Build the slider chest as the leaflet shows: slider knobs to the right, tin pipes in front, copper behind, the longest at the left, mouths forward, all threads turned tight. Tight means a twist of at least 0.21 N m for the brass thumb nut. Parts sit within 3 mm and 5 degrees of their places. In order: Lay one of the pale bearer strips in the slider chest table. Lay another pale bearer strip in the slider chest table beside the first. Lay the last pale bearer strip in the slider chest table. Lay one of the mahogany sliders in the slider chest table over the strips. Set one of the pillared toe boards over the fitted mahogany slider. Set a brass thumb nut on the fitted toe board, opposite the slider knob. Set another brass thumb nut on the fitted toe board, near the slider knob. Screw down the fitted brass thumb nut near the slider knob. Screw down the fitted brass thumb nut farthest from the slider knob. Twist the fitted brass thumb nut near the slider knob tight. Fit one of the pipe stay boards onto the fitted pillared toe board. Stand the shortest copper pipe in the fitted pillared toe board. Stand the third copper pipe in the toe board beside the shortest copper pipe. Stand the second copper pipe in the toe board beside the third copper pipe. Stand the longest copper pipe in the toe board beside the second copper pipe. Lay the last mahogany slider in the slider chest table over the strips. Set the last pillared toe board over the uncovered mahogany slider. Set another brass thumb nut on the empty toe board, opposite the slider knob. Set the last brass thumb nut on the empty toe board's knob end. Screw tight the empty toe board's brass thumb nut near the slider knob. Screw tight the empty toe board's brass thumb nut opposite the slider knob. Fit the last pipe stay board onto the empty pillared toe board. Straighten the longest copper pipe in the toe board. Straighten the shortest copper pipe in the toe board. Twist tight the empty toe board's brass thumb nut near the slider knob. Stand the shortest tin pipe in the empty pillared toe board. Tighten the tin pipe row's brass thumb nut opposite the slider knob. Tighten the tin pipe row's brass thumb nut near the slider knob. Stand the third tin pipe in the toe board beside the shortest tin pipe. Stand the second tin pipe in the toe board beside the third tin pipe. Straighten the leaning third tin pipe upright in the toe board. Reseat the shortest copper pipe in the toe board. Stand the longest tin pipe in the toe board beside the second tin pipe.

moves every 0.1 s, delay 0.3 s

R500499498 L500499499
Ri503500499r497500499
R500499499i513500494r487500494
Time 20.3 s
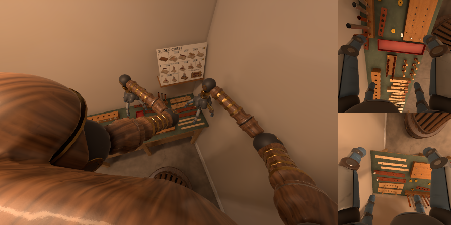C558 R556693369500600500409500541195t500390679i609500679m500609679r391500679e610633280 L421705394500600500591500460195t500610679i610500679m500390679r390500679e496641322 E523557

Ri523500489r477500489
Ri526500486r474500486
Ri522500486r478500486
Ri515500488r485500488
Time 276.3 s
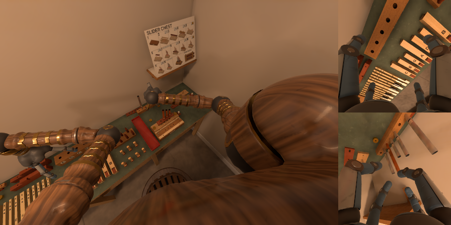C557 R464677408490567574465428560100t500440679i525500679m500559679r475500679e574634344 L320685283500600500591500541195t500610679i610500679m500390679r390500679e421635296 E475556

R497507513509505510500
R498509517506503507500
R498511519503502504500
R498510520e491497505
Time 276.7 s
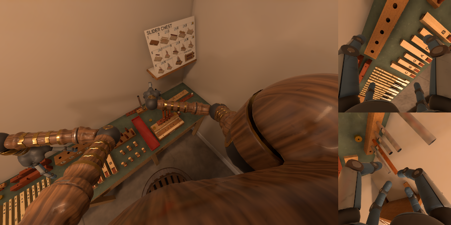C557 R461679415489550586489413549100t500440679i525500679m500559679r475500679e571642337 L320685283500600500591500541195t500610679i610500679m500390679r390500679e420635297 E475556

R498509518501500500500e492495508
R499507515
R500504508
hold
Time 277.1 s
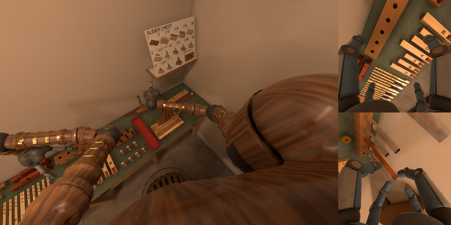C557 R460684424490546588495411545100t500440679i525500679m500559679r475500679e568644336 L320685283500600500591500541195t500610679i610500679m500390679r390500679e421635296 E475556

hold
hold
R500499499
Ri492500500r508500500
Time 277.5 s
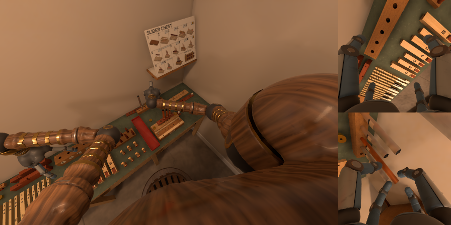C557 R459685427489545589495411545100t500440679i525500679m500559679r475500679e567643337 L320685283500600500591500541195t500610679i610500679m500390679r390500679e421635296 E475556

hold
Ri492500500r508500500
Ri495500499r505500499
hold
Ri496500499r505500499
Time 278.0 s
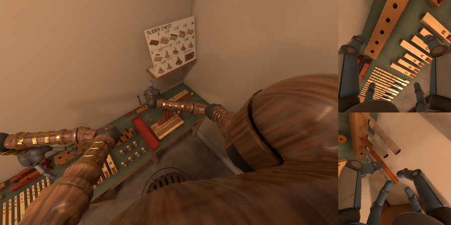C557 R459685427489545588495411545100t500440679i522500680m500559679r478500679e567643337 L320685283500600500591500541195t500610679i610500679m500390679r390500679e420635296 E475556

Ri494501498r507500498
Ri492501498r509500498
Ri491501496r510500496
Ri489501495r510500495
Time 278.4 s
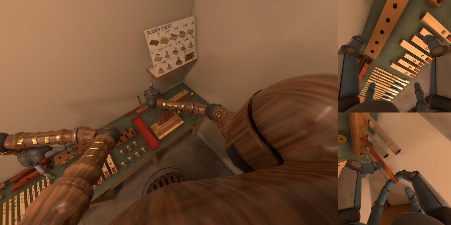C557 R459685427489545588495411545099t500440679i517500680m500559679r483500680e567643337 L320685283500600500591500541195t500610679i610500679m500390679r390500679e420635296 E475556

Ri489500494r508500495
hold
hold
R501487498
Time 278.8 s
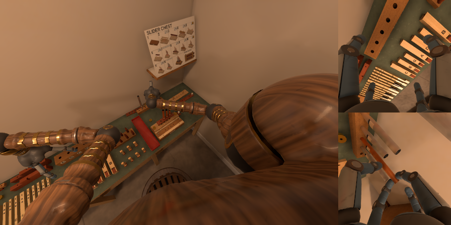C557 R459685427489545588495411545099t500440679i516500681m500559679r485500681e567643337 L320685283500600500591500541195t500610679i610500679m500390679r390500679e420635296 E475556

R501475496500499499500
R501470488500499496500e501489510
R503471478500500493500e500489510
R506475467500500495500e504496502
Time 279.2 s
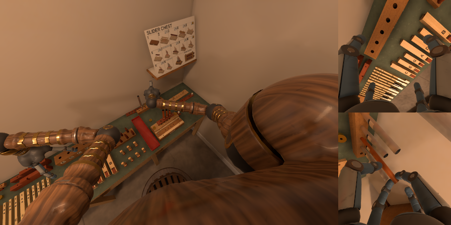C557 R459683427489545589495411545099t500440679i515500680m500559679r484500680e567643337 L320685283500600500591500541195t500610679i610500679m500390679r390500679e421635296 E475556

R509480459e509503494
R512483454501500501500e513508489
R514485452501500503500e515510485
R515486451501500503500e514510484
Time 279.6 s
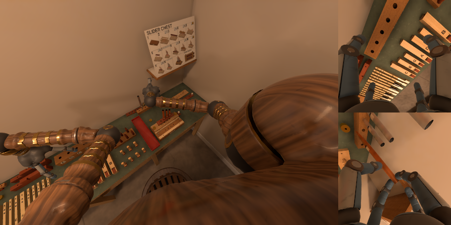C557 R461672418491546588488412545099t500440679i515500680m500559679r484500680e570640339 L320685283500600500591500541195t500610679i610500679m500390679r390500679e421635296 E475556

R515487452500501503500e512508485
R516489452e510508487
R517490452500501501500e509507488
R517490451500501501500e507506489
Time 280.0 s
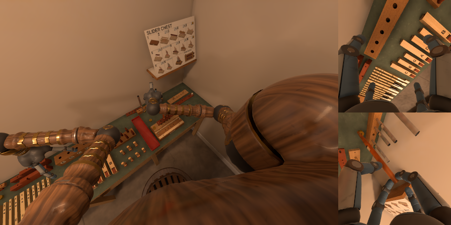C557 R466665398489545589490411544099t500440679i515500680m500559679r484500680e577643333 L320685283500600500591500541195t500610679i610500679m500390679r390500679e420635297 E475556

R517490451e505506490
R518490451500502500500e504506490
R517491455500502501500e502511484
R510495472e500511486
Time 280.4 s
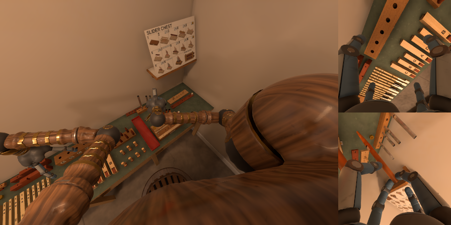C557 R473660378488545588493411545099t500440679i515500680m500559679r484500680e583646328 L320685283500600500591500541195t500610679i610500679m500390679r390500679e420635297 E475556

R503498490e498507493
hold
hold
hold
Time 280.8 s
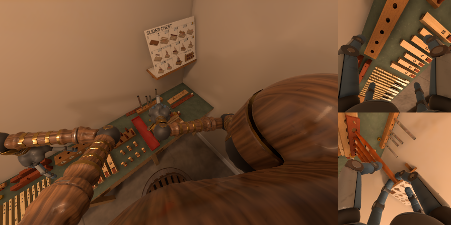C557 R479657361488545588495411545099t500440679i515500680m500559679r484500680e585649323 L320685284500600500591500541195t500610679i610500679m500390679r390500679e420635297 E475556

hold
R501500497
hold
hold
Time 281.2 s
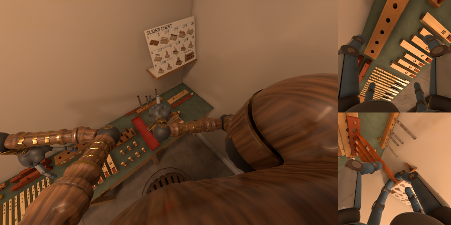C557 R479657360489545589495411545099t500440679i515500680m500559679r484500680e585650322 L320685284500600500591500541195t500610679i610500679m500390679r390500679e420635297 E475556

hold
R501506499
R501513499501500499500
R501519499
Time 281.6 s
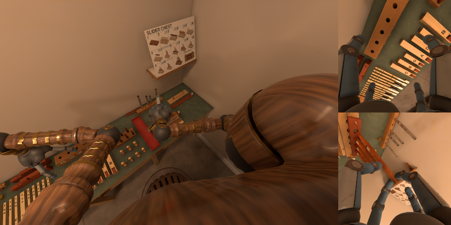C557 R479657360489545589495411545099t500440679i515500680m500559679r484500680e585650322 L320685284500600500591500541195t500610679i610500679m500390679r390500679e420635297 E475556

R501522499
R501523499
R500521498
R500516498
